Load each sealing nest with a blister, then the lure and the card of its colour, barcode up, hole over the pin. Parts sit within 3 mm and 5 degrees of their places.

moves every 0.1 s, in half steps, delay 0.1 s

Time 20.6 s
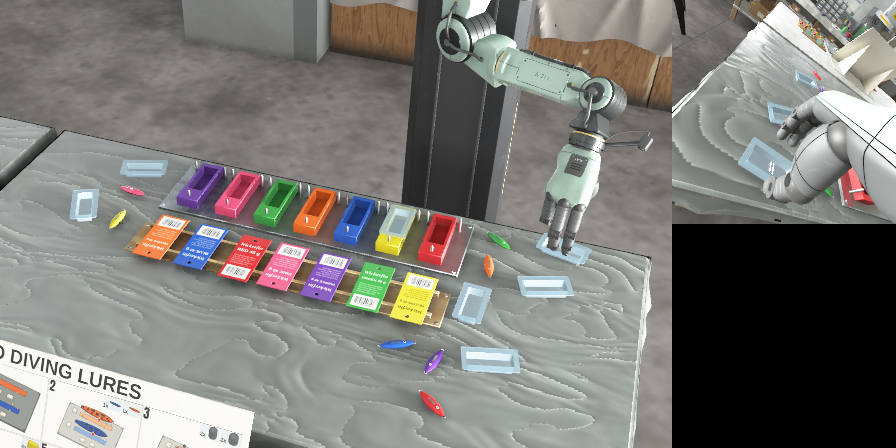C538 R616765587498600497449496414059t519517649i531595650m508596650r487549579e572709683

R500498500502500499500
hold
hold
R497508499
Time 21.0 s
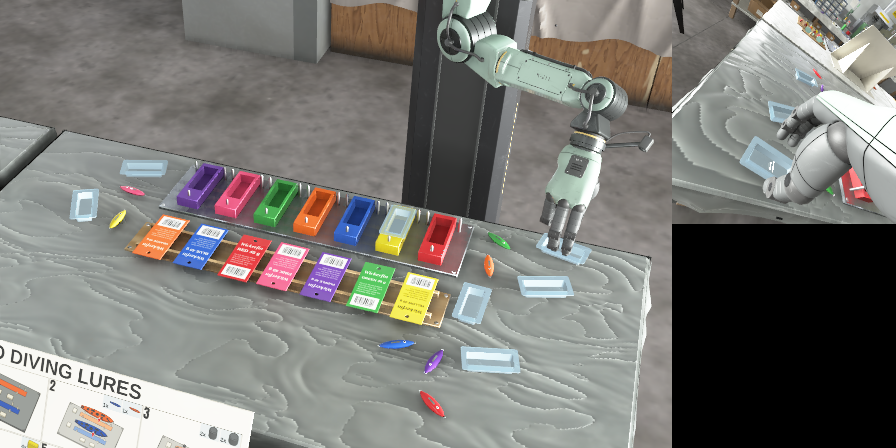C538 R616765587498600497449497414059t519517649i531595650m508596650r487549579e573709682

R496518501500502500500
R496524501
R499524498
R502522499
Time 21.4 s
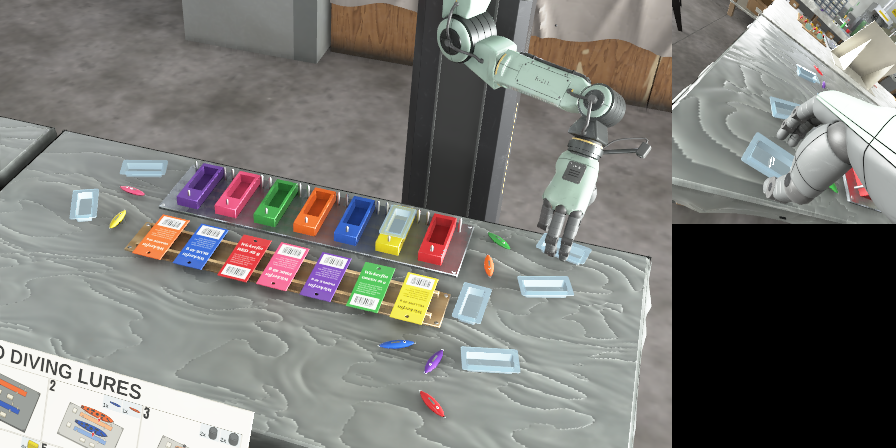C538 R615770587498600498448497415059t519517649i531595650m508596650r487549579e573709682

R500518500
hold
hold
hold
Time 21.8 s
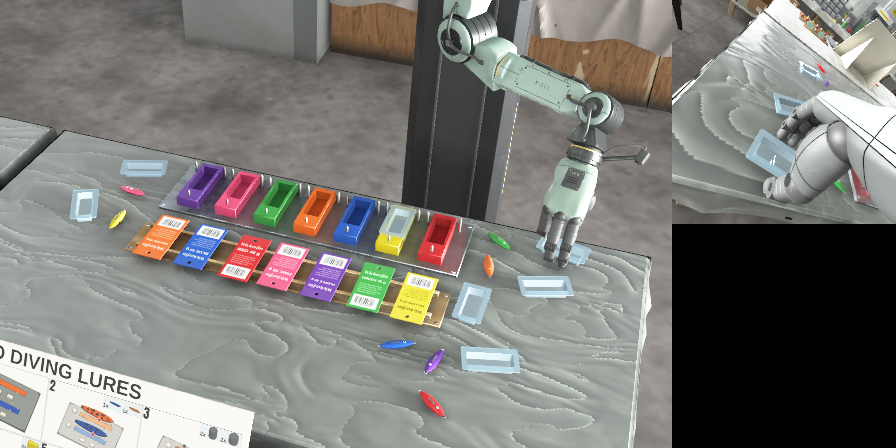C538 R615772587498600497448497415059t519517649i531595650m508596650r487549579e573709682

Rt500504500i500496500m500497500
R499500503t500506500i500494500m500495500
Ri500494500
R500500500499500498500t500504500i500495500m500495500
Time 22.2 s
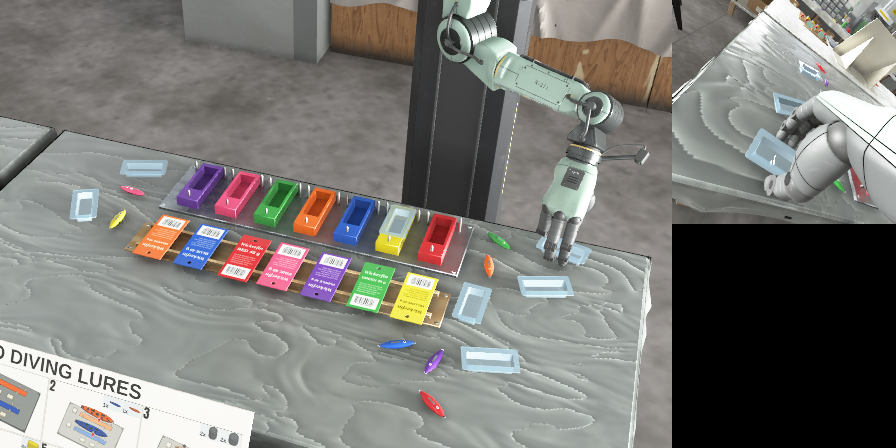C538 R615772588498600498448497415050t519521649i531590650m508591650r487549579e572709683

Rt500499500i500499500m500495500
Rt500501499i500498499m501500500
Rt501503499i500498499m500501500r500500498
Rt501505500i500497500r500500497
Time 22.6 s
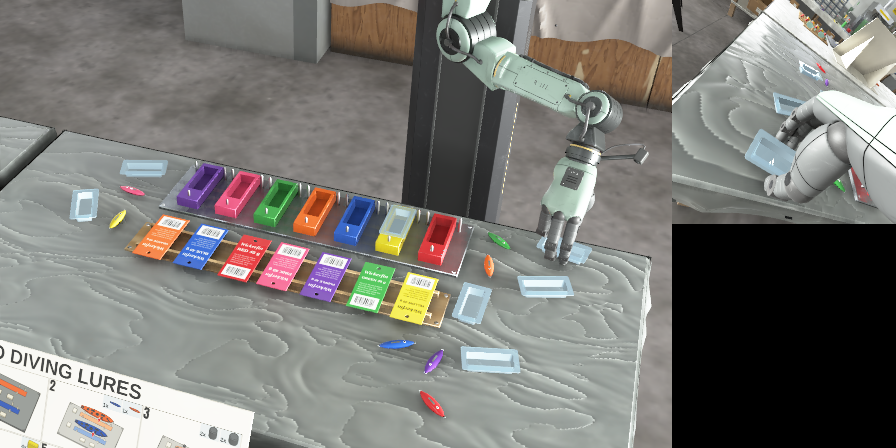C538 R615772588499600497448497415050t519520648i531588650m509590650r487549579e572709683

R500498500i500498500m500499500
R500486500t500503500r500500498
R498470501
R484452501501504502500
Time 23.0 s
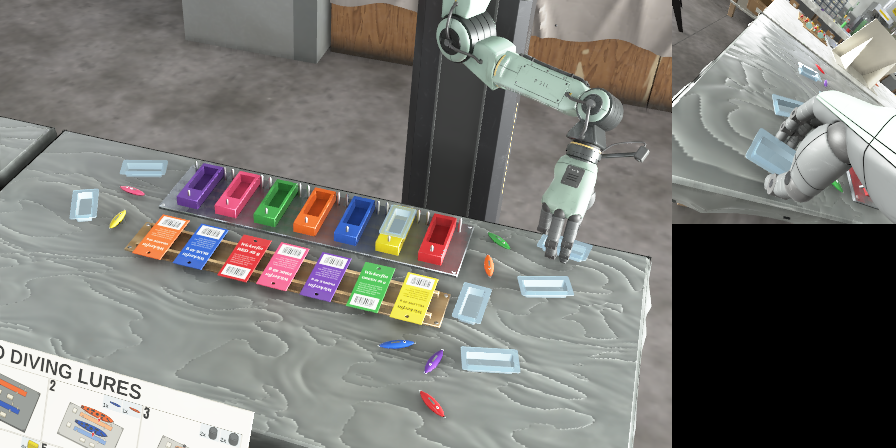C538 R615770588499600497448497415049t519521649i531589650m509590650r487549576e572709683

R465444502501508502500
R439452502500516500500
R414468504500522500500
R392486507500526500500
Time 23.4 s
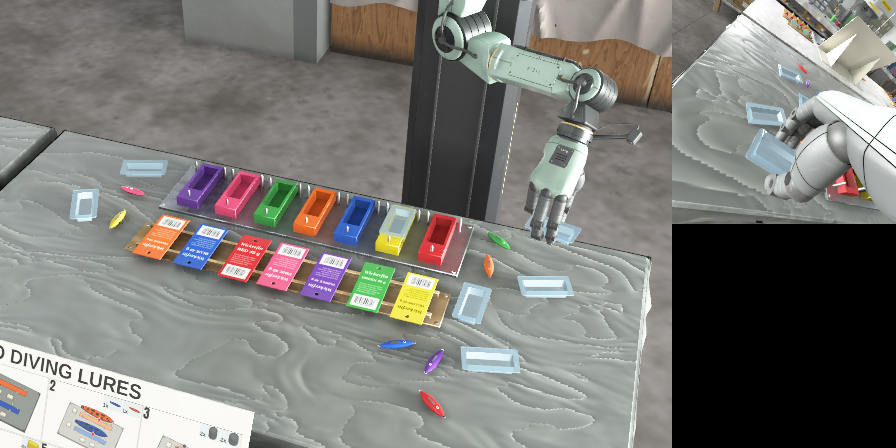C538 R605759588499600497440497420049t519521649i531589650m509590650r487549576e570709685

R380496510501528502500
R376500512501530502500
R377500514499530503500
R378502516499530503500
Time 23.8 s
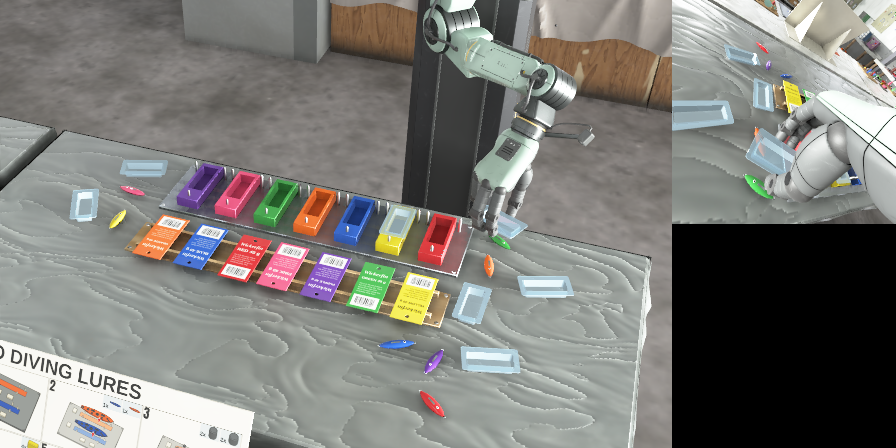C538 R576758591498600498423498436049t519521649i531589650m509590650r487549576e565709694

R378502519499530503500
R377502521499530503500
R378500523499530503500
R378500526499528503500
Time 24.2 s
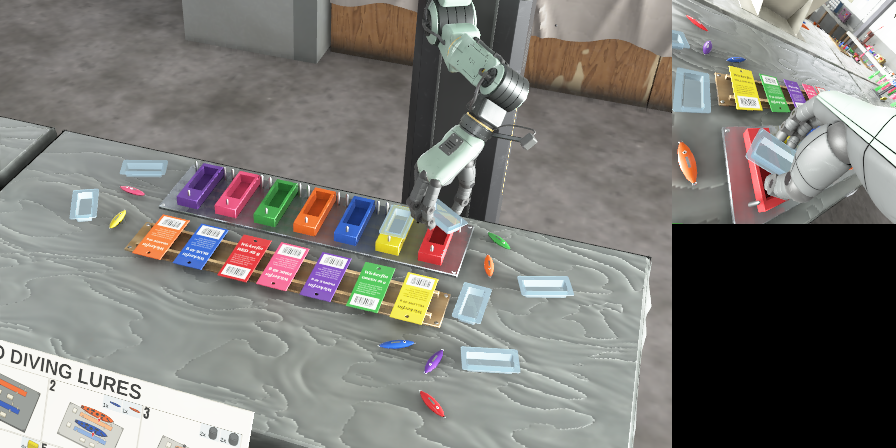C538 R549758595498600499411498455049t519521649i531589650m509590650r487549576e566709699

R380500529499528503500
R380500532499530503500
R380500532499530503500
R379502535501528504500
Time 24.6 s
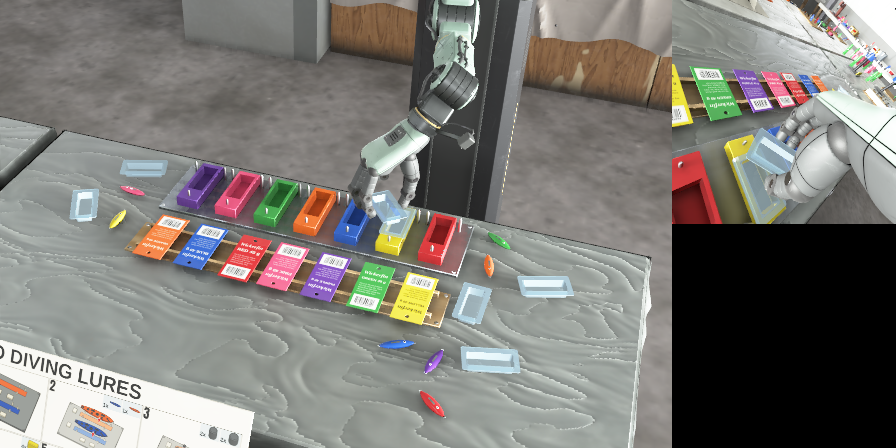C538 R522758602499600499403498475049t519521649i531589650m509590650r487549576e569709698

R381502538502528503500
R382500540499530503500
R382500542499530503500
R384502546502530503500
